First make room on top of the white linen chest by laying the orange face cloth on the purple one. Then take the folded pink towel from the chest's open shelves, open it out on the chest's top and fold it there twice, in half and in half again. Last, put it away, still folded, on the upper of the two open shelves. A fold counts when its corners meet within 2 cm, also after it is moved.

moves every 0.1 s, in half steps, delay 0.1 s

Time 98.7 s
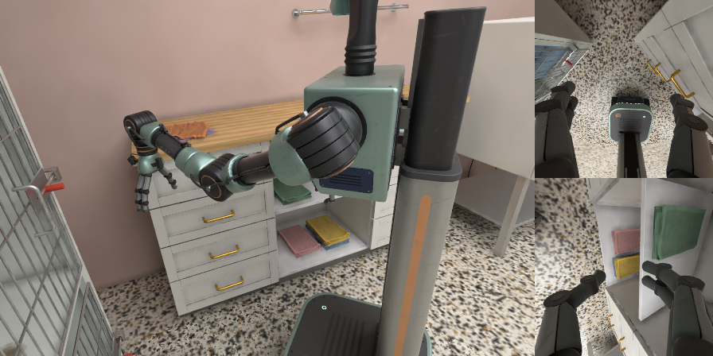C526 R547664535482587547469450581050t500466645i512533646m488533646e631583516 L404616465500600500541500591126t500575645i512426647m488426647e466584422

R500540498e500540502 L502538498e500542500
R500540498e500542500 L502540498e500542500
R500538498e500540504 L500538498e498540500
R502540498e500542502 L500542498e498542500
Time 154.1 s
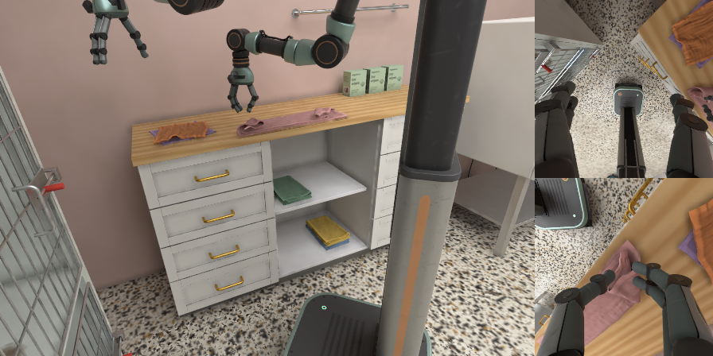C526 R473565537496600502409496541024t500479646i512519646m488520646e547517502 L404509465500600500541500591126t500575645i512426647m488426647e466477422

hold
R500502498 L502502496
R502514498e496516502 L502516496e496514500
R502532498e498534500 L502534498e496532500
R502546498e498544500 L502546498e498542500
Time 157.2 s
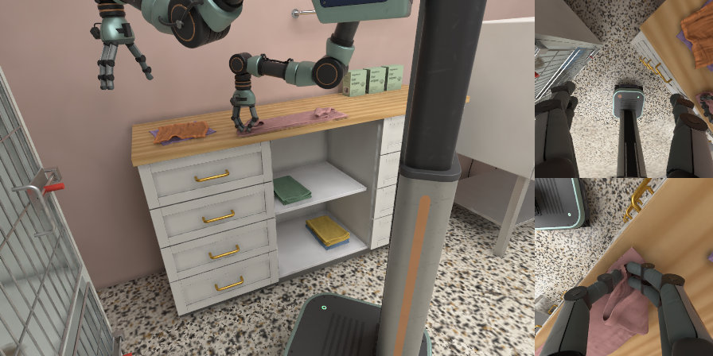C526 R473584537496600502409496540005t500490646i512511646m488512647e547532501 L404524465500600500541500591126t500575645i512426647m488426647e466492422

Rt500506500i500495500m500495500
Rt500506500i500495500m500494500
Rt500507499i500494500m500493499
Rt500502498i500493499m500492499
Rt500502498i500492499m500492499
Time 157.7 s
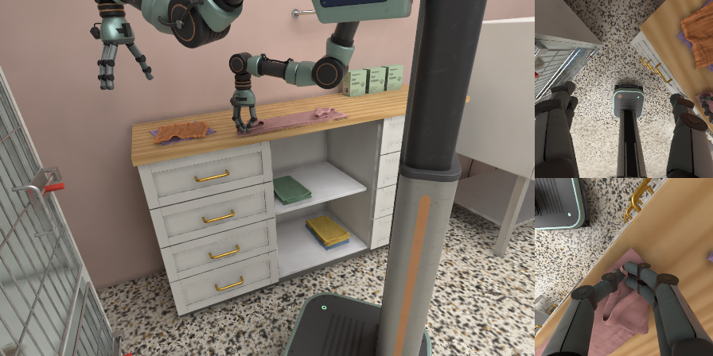C526 R473584537496600502409496540000t500492648i512508648m488508648e547532501 L404524465500600500541500591126t500575645i512426647m488426647e466492422

Rt500511495i500492496m500493496
Rt500524488i500485492m500486492
Rt500533480i500478487m500478487
Rt500534478i500475485m500476486
hold
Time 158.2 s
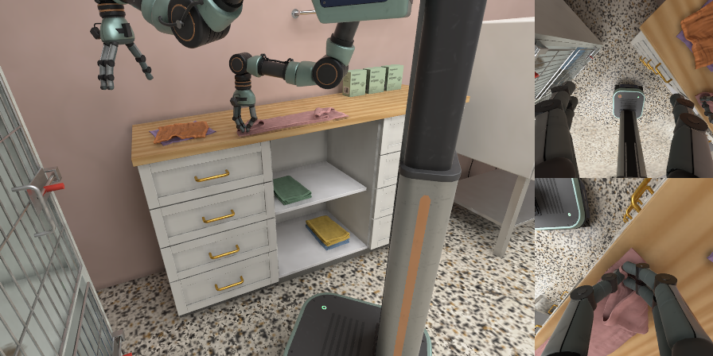C526 R473584537496600502409496540000t500495646i512507647m488506647e547532501 L404524465500600500541500591126t500575645i512426647m488426647e466492422

hold
Ri500475486
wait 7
R502496498
R500492500500498502500
R500486504500494502500
R498474508502488500500
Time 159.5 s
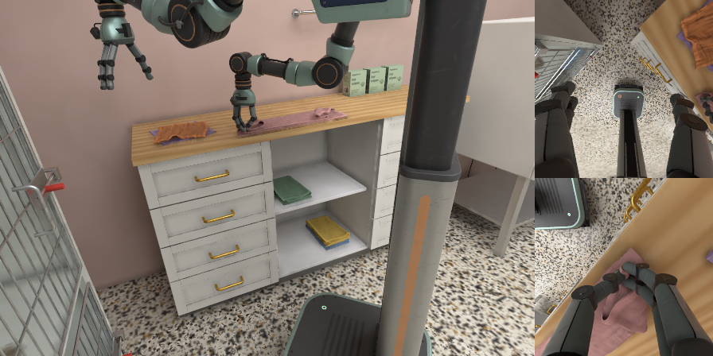C526 R473583537495600502408495539000t500495646i512507647m488506647e547532502 L404524465500600500541500591126t500575645i512426647m488426647e466492422

R496464512502482498500
R496460514500480500500
R496460514500480500500
R496468512502484500500
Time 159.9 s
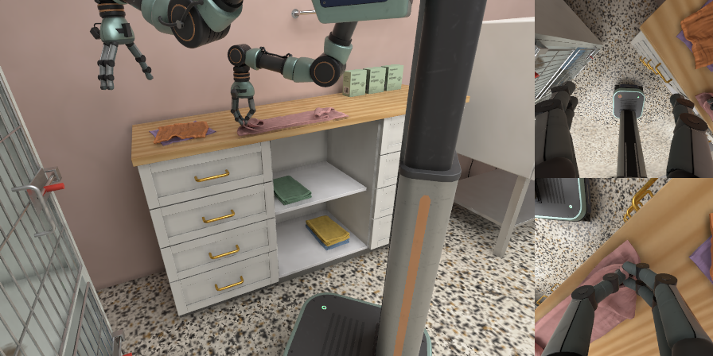C526 R471575540495600502403495526000t500495646i512507647m488506647e545530506 L404524465500600500541500591126t500575645i512426647m488426647e466492422

R498480506500490500500
hold
hold
hold
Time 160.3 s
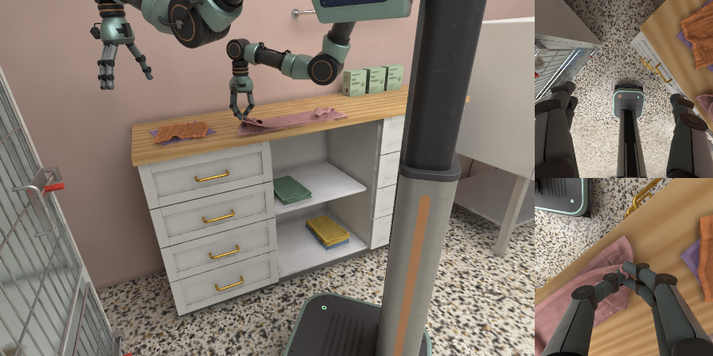C526 R471573541495600502402495521000t500495646i512507647m488506647e545530507 L404524465500600500541500591126t500575645i512426647m488426647e466492422

R498492502502496500500
R490484508504490502500
R480472516506480504500
R472466521508472506500
R467462529510468506500
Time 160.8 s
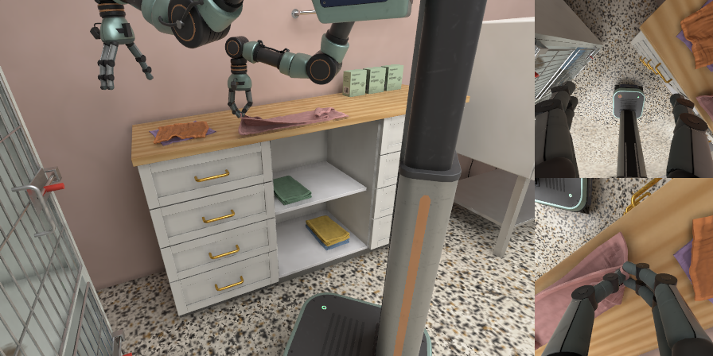C526 R467569544493600504401493510000t500495646i512507647m488506647e541528509 L404524465500600500541500591126t500575645i512426647m488426647e466492422

R467466531512466506500
R467470533512464506500
R469474533512464506500
R471478533514464504500
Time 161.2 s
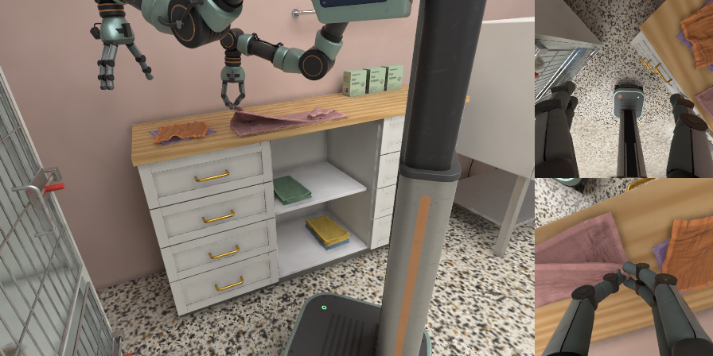C526 R459562552486599510403488481000t500495646i512507647m488506647e537525512 L404524465500600500541500591126t500575645i512426647m488426647e466492422

R471480535514464504500
R473482535514466504500
R473484535516464504500
R477488535516466504500
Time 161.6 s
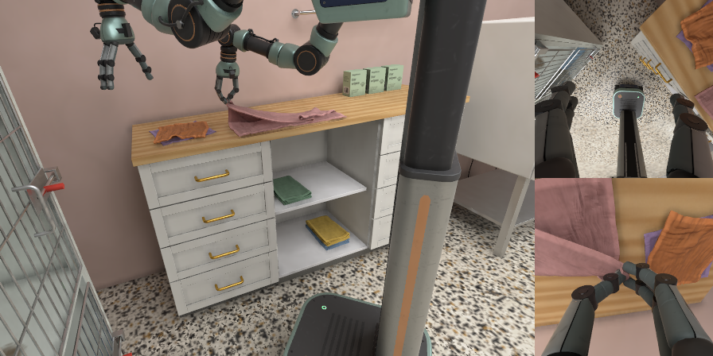C526 R453559560481597515410489457000t500496646i512507647m488506647e533521516 L404524465500600500541500591126t500575645i512426647m488426647e466492422

R483494538516466504500
R487500540516466502500
R489506542518466502500
R491512542518466502500
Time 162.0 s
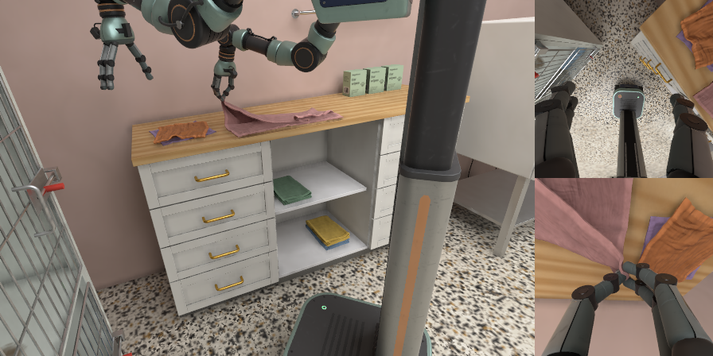C526 R449559569474594520424493435000t500496646i512507647m488505646e533519519 L404524465500600500541500591126t500575645i512426647m488426647e466492422

R491518542518466500500
R493522542520466500500
R493524542520468500500
R495530542520468500500
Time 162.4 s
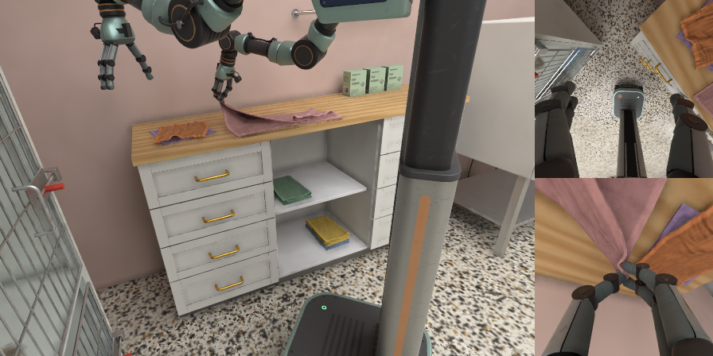C526 R447564579468591526443503418000t500496646i512507647m488505646e534518522 L404524465500600500541500591126t500575645i512426647m488426647e466492422

R495534542520468498500
R499540540520470498500
R499542538520472498500
R501546534518476498500
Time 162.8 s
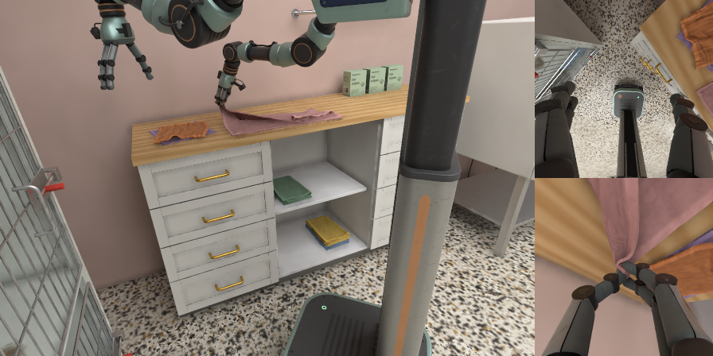C526 R445573589462587531466518408000t500496646i512507647m488505646e533516525 L404524465500600500541500591126t500575645i512426647m488426647e466492422

R503548530514480498500
R504540520510484498500
R504528512508490500500
R504514504506496500500
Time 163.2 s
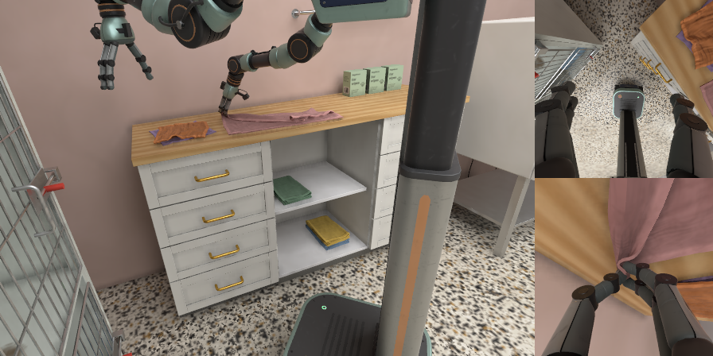C526 R445583595459585533478526406000t500496646i512507647m488505646e530512526 L404524465500600500541500591126t500575645i512426647m488426647e466492422

hold
hold
hold
hold
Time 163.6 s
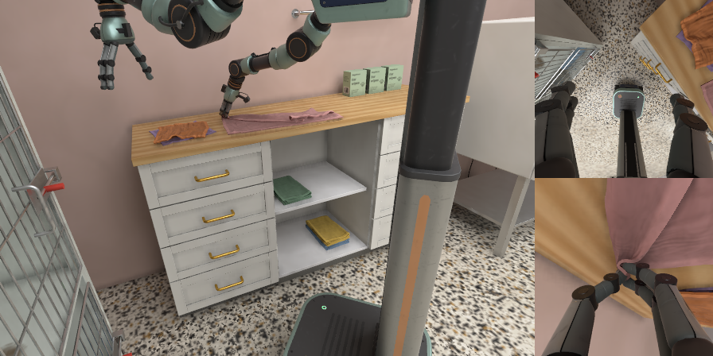C526 R446583595459584534478527406000t500496646i512507647m488505646e530512526 L404524465500600500541500591126t500575645i512426647m488426647e466492422

hold
R502496496
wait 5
Rt500529480i500476486m500479488
R502496496t500517488i500486492m500489493
Rt500495497i500505498m500507499
Rt500481500i500516500m500518501
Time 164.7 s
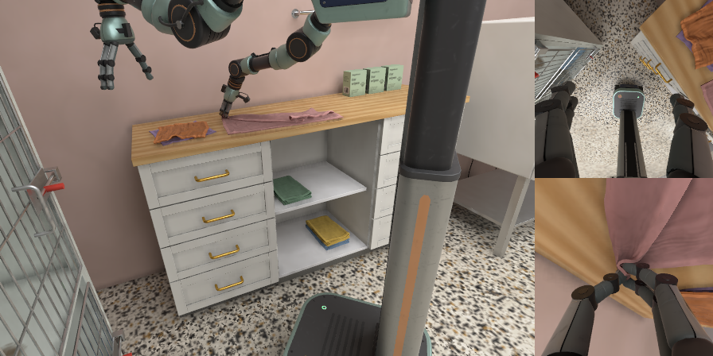C526 R446583595459584534478527406000t500495644i512508646m488505645e530513526 L404524465500600500541500591126t500575645i512426647m488426647e466492422

Rt500478501i500517500m500521502
Rt500482501m500516501
Rt500493500i500506500m500506500
Rt500499500i500501500m500501500
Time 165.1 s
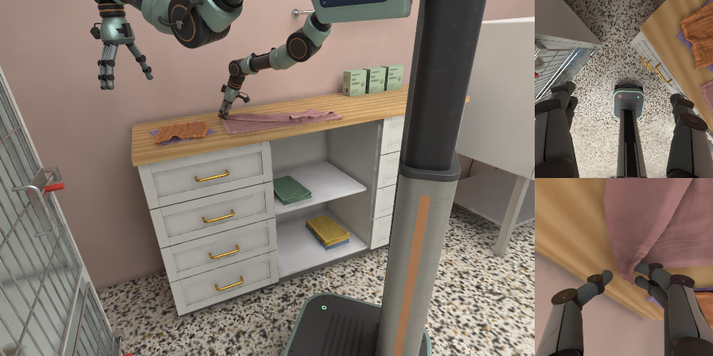C526 R446583595459584534478527406032t500475645i512524646m488524646e530513526 L404524465500600500541500591126t500575645i512426647m488426647e466492422

Rt500502500
Rm500499500
hold
R500496498504500504500
R496496502508500510500
R492498510514500516500
R488498516520500520500
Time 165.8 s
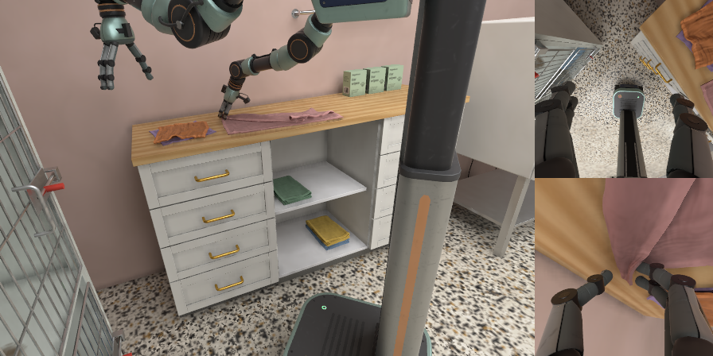C526 R444583596455581537476530407031t500476645i512524646m488524646e531514525 L404524465500600500541500591126t500575645i512426647m488426647e466492422

R486500518523500525500
R486494518521502524500
R496474510502506508500
R504452500480510492500
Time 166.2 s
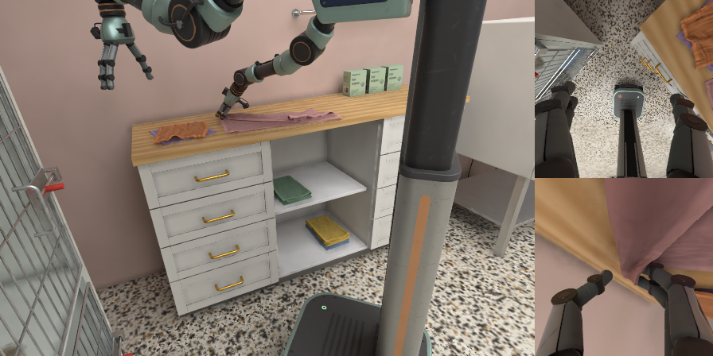C526 R441583600443567548470538412031t500476645i512523646m488524646e532515525 L404524465500600500541500591126t500575645i512426647m488426647e466492422

R510440496472514485500
R516446492470516485500
R520450488470520487500
R524460485472524489500
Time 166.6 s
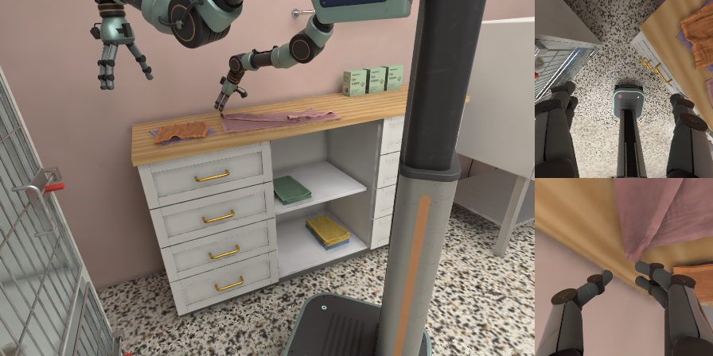C526 R444572600455581539463523410031t500476645i512523646m488524646e532512528 L404524465500600500541500591126t500575645i512426647m488426647e466492422

R534468481476528491500
R543470477478530496500
R549476473478532498500
R553478471480534498500
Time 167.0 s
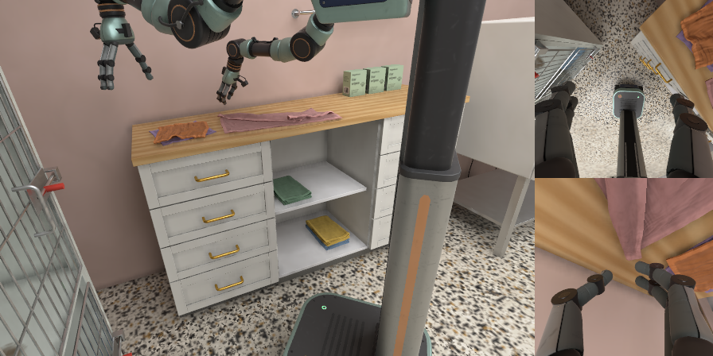C526 R451566596467589531446509416031t500476645i512523646m488524646e536514529 L404524465500600500541500591126t500575645i512426647m488426647e466492422

R555480469482534498500
R557482469484534500500
R557486467484536500500
R555488469486536500500
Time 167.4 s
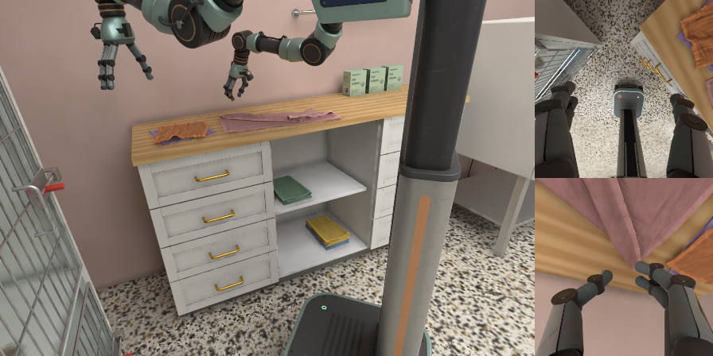C526 R463562590475593527426500433031t500476645i512523646m488524646e545518530 L404524465500600500541500591126t500575645i512426647m488426647e466492422

R555488469486536500500
R555490469486534500500
R553494471488534500500
R553496471488538500500
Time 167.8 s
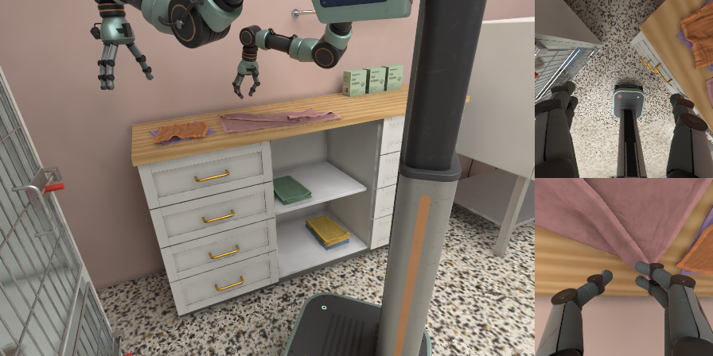C526 R475561583482596523411494455031t500476645i512523646m488524646e555520531 L404524465500600500541500591126t500575645i512426647m488426647e466492422

R549496471488538500500
R547498473490536498500
R549498475490538498500
R547498475492538498500
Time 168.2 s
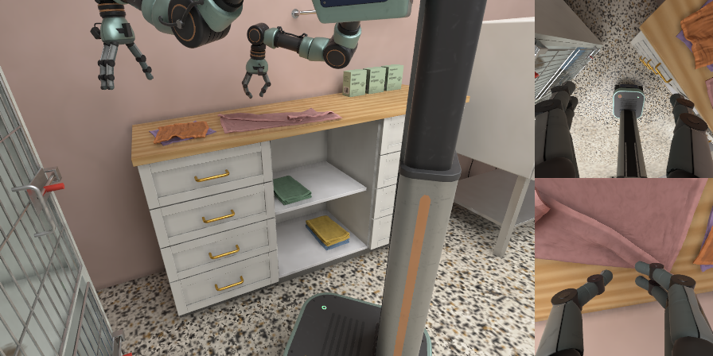C526 R486561578489597520402492481031t500476645i512523646m488524646e564520532 L404524465500600500541500591126t500575645i512426647m488426647e466492422

R547496475492538498500
R547498473492538498500
R547498475494538498500
R547498475494538500500
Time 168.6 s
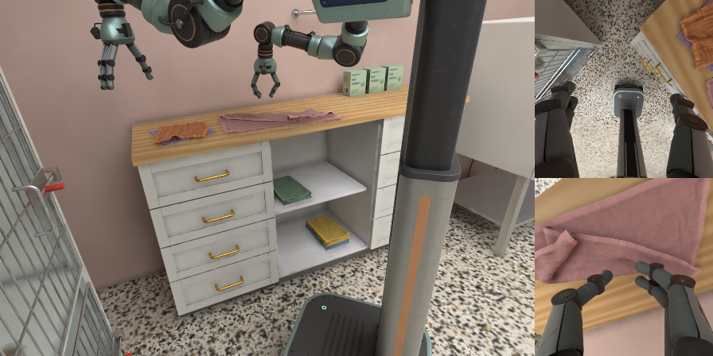C526 R497561572496599516401493514031t500476645i512523646m488524646e572518534 L404524465500600500541500591126t500575645i512426647m488426647e466492422

R547496475494538500500
R547496475496538498500
R545498475496538498500
R543498477496538498500
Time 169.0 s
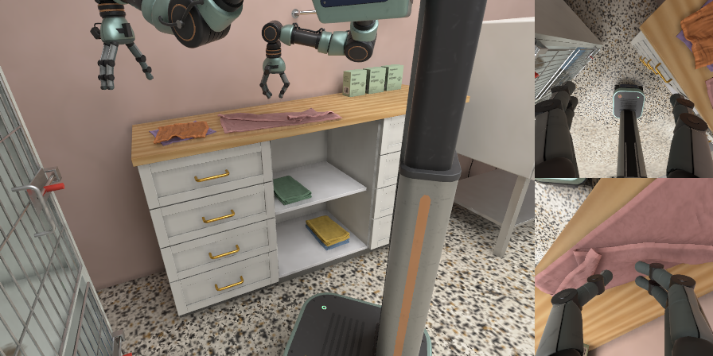C526 R506561568500599514408495538031t500476645i512523646m488524646e582514536 L404524465500600500541500591126t500575645i512426647m488426647e466492422

R540498479498536498500
R536498481498530498500
R526498485498522500500
R516498490500514500500
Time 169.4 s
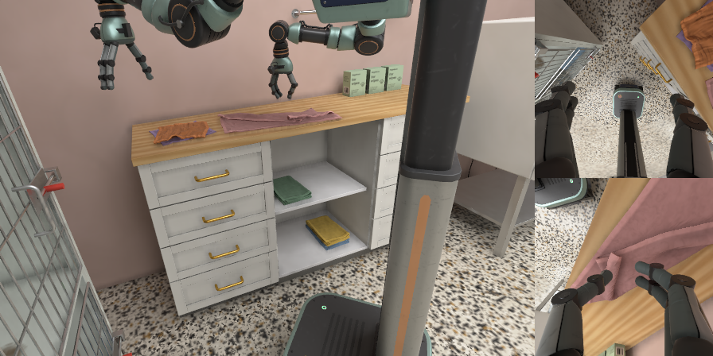C526 R514561564504599512419497559031t500476645i512523646m488524646e589510539 L404524465500600500541500591126t500575645i512426647m488426647e466492422

R508496494
R504496496500502500500
hold
hold
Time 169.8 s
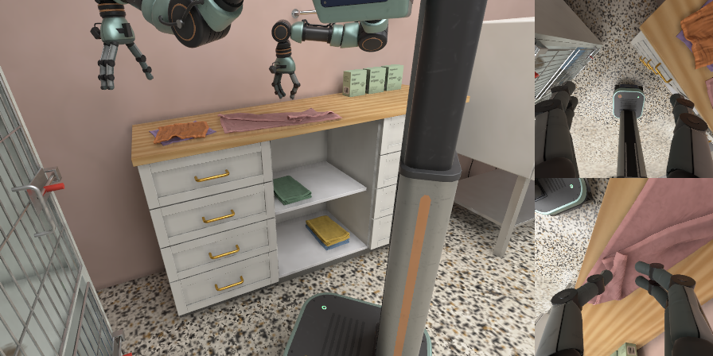C526 R515561563505599511422496563031t500476645i512523646m488524646e590509539 L404524465500600500541500591126t500575645i512426647m488426647e465492422

R502498496502504500500
R504498496506508502500t500504499i500497499m500497499
R504498494510514504500t500499500i500501500m500501500
R506498492514522506500t500502500i500498500m500498500
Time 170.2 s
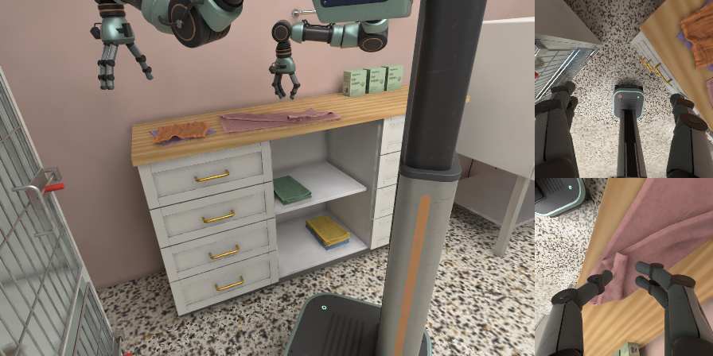C526 R515561563504599515426493567028t500477645i512522646m488523646e591509539 L404524465500600500541500591126t500575645i512426647m488426647e466492422

R506500490516526506500t500499501i500501501m500500501
R506500490518530508500
R506502492518530510500
R506504492518528510500
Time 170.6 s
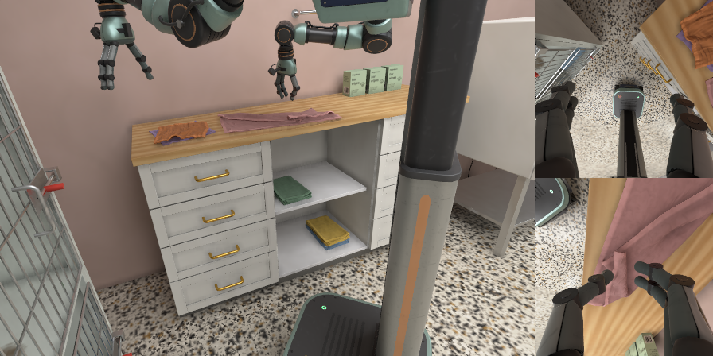C526 R516561562503597525441481578029t500476646i512523647m488523647e594511535 L404524465500600500541500591126t500575645i512426647m488426647e466492422

R508504492518528510500
R508506492518530512500
R506510492518530512500
R506512492518528514500
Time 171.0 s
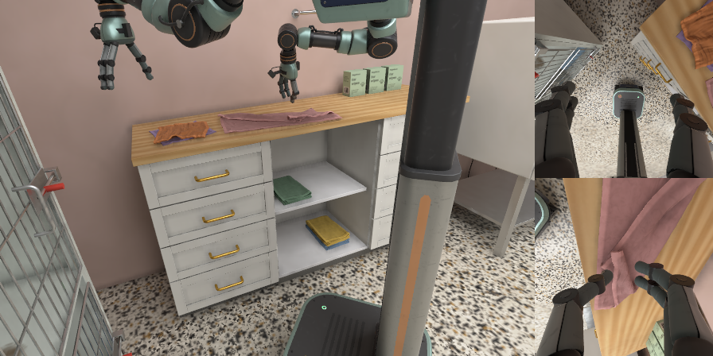C526 R518563561501592538464465586030t500476646i512523647m488523647e596516528 L404524465500600500541500591126t500575645i512426647m488426647e466492422

R506514494518528516500
R508518494518528516500
R508526496518526516500
R508534496516524516500
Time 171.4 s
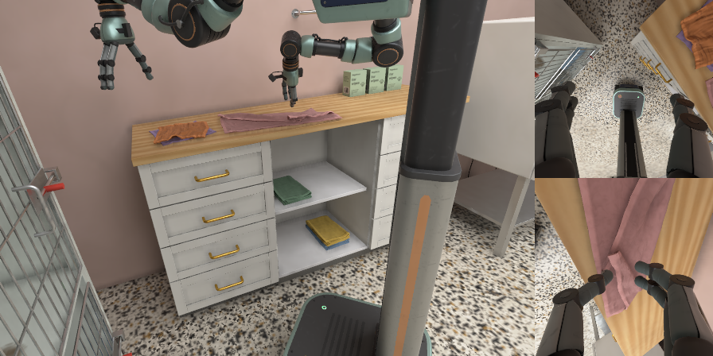C526 R519567561499588548484452587030t500476646i512523647m488523647e597522517 L404524465500600500541500591126t500575645i512426647m488426647e466492422

R506542496512518512500
R506546498508510506500
R504544500504506504500
R502536504502502502500
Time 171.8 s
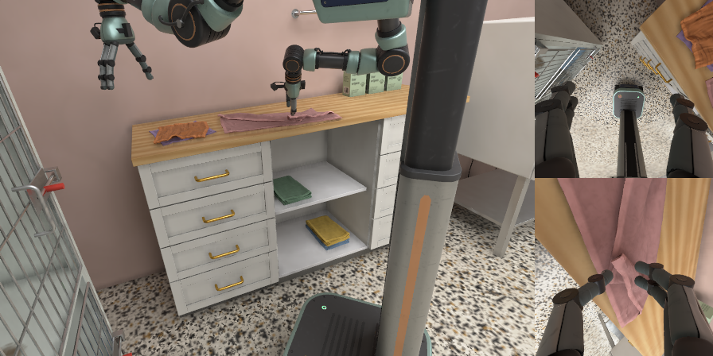C526 R520577561499584555498445584030t500476646i512523647m488523647e597527508 L404524465500600500541500591126t500575645i512426647m488426647e466492422

R502526510
R502516516
R500506518
R500500518
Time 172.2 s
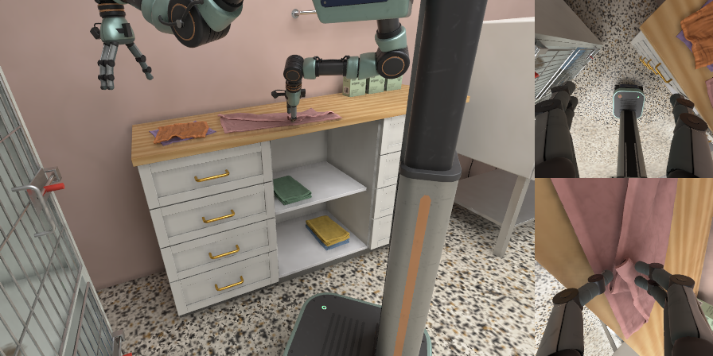C526 R520582564499583555499445583030t500476646i512523647m488523647e596527508 L404524465500600500541500591126t500575645i512426647m488426647e466492422

hold
hold
R502496498
hold
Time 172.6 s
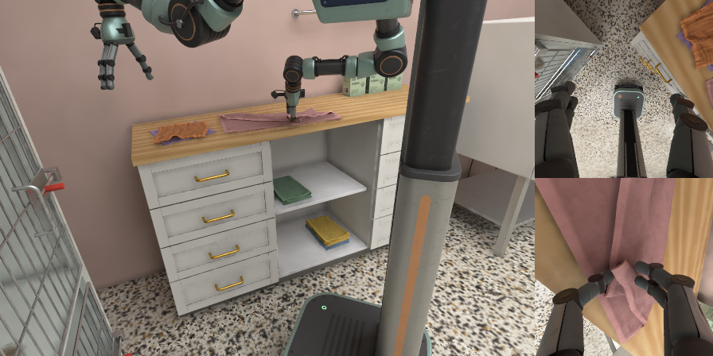C526 R519582566499583555499445583030t500476646i512523647m488523647e596526510 L404524465500600500541500591126t500575645i512426647m488426647e466492422

Rt500505500i500495500m500495500
Ri500494500m500494500
R500494498t500506500i500494500m500494500
Rt500505500i500494500m500494500
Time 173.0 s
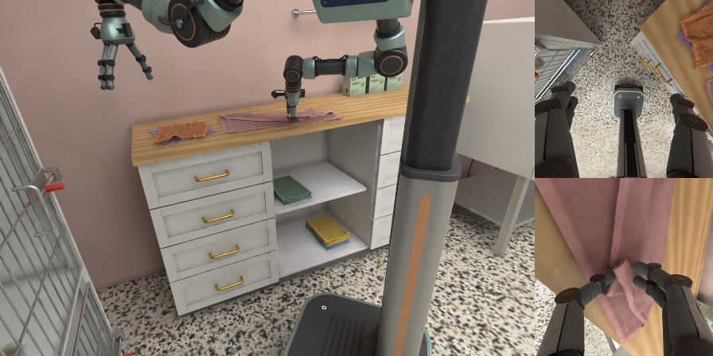C526 R520582566499583555499445583020t500481646i512518647m488518647e596526510 L404524465500600500541500591126t500575645i512426647m488426647e466492422

R502494498t500505500i500494500m500494500
R502494498t500505500i500494500m500494500
R502494498t500505500i500494500m500494500
R500494498t500505500i500494500m500494500
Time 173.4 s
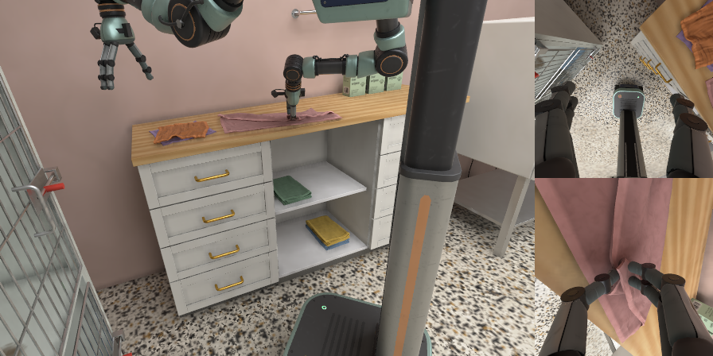C526 R520581566499583555499445583008t500486646i512512647m488512647e596526511 L404524465500600500541500591126t500575645i512426647m488426647e466492422

R500494498t500506500i500494500m500494500
R502494498t500506500i500494500m500494500
R502494498t500506499i500494499m500493499
Rt500507499i500493499m500493499
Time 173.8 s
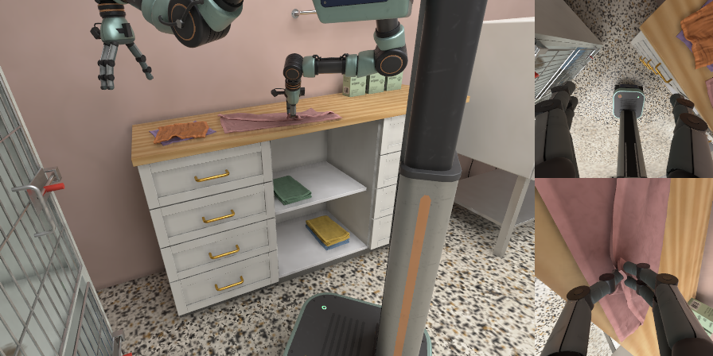C526 R520580566499583555499445583000t500491647i512507648m488507648e597526511 L404524465500600500541500591126t500575645i512426647m488426647e466492422

Rt500514494i500489495m500489495
R500496496t500525486i500480490m500480489
R500494498t500533478i500473484m500472484
R502490500498500498500
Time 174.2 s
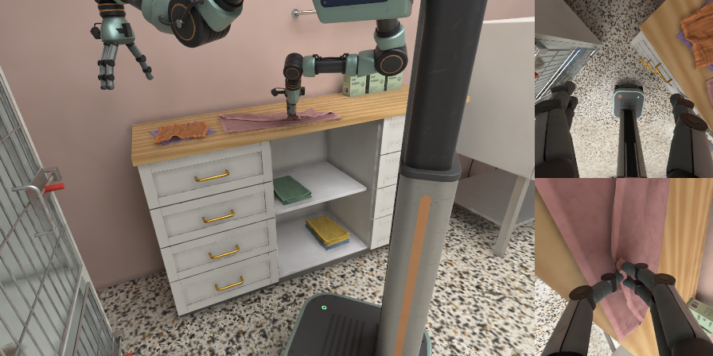C526 R520580566499583555499445583000t500493646i512505648m488504648e597526511 L404524465500600500541500591126t500575645i512426647m488426647e466492422

R502486502494500498500m500474485
R502474508488502496500
R504462514482502494500
R504458516480502494500
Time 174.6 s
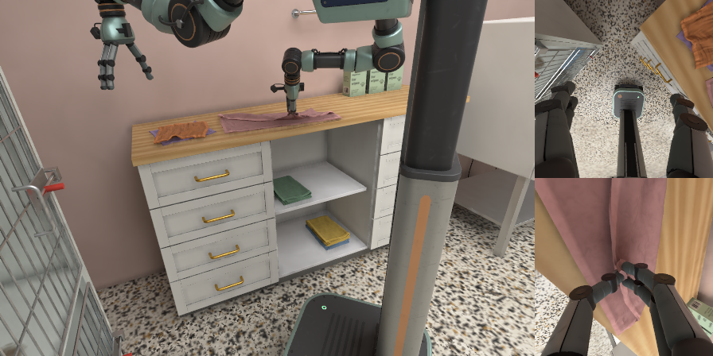C526 R520575568502588548498452588000t500493646i512505648m488504647e596521520 L404524465500600500541500591126t500575645i512426647m488426647e466492422

R504460514482502494500
R504468510486502496500
R504478504492502496500
R502488500496500498500
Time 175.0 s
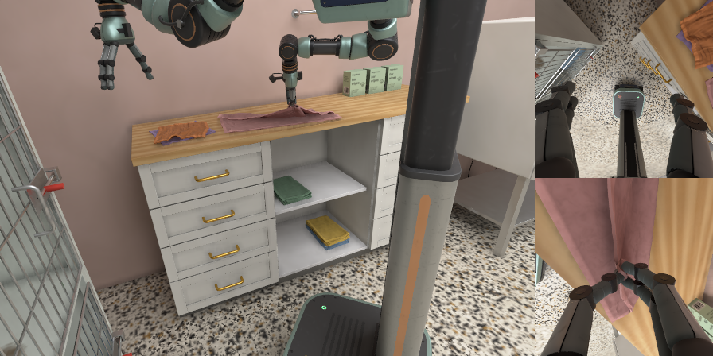C526 R521569571506592539497462592000t500493646i512505648m488504647e595515531 L404524465500600500541500591126t500575645i512426647m488426647e466492422

hold
R502498498t500531480
hold
hold
hold
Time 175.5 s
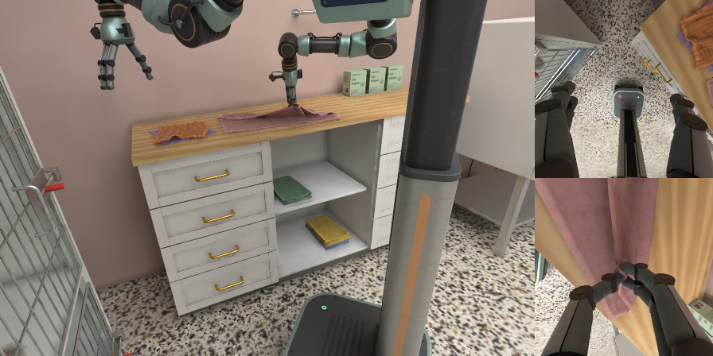C526 R521569571506592538497462593000t500493646i512505647m488504647e595514531 L404524465500600500541500591126t500575645i512426647m488426647e466492422

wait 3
R502492500496500500500
R504486506492502498500
R506478514486504494500
R508470522480504492500
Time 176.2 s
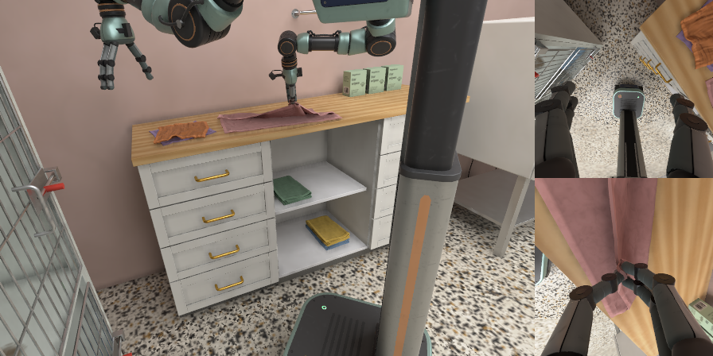C526 R521567572508594532498468595000t500493646i512505647m488504647e594511535 L404524465500600500541500591126t500575645i512426647m488426647e466492422

R511458534474504489500
R517448546472506489500
R523442559480508492500
R529442565490508492500
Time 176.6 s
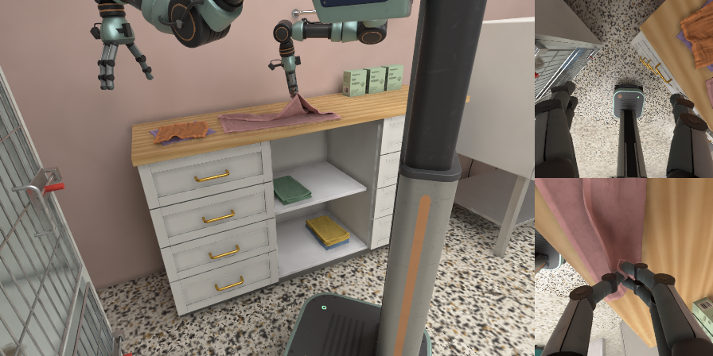C526 R524557582516598515500485599000t500493646i512505647m488504647e590500546 L404524465500600500541500591126t500575645i512426647m488426647e466492422

R531450563500508488500
R527462553506508488500
R521474538506506490500
R513484522504504492500
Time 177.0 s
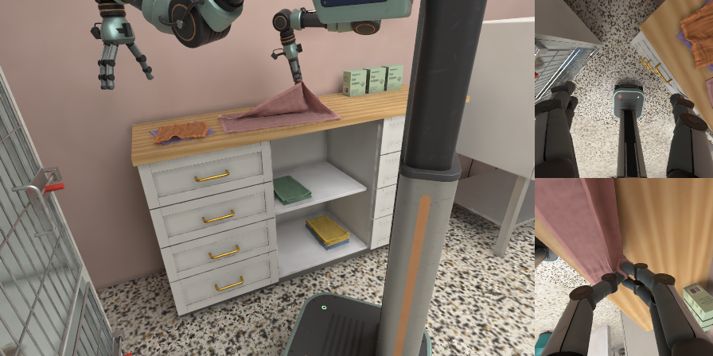C526 R530549594525596515504484599000t500493646i512505647m488504647e587496550 L404524465500600500541500591126t500575645i512426647m488426647e466492422

R508492510
R504496500502500498500
hold
hold
